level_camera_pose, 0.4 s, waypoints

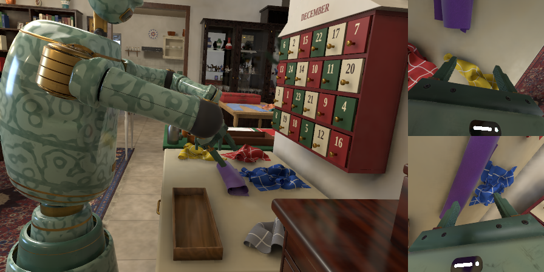R 102 279 979, 62 78 6, 50 -46 74, 78. L 35 301 1162, 0 100 -1, -99 0 -10, 84. Base. Camera 1118, 1 21 98, 100 -6 0
R525570495562578506550454574078 L509575541500600499401500490084 B500500500

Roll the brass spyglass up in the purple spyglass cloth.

R525572495543590501582460541078
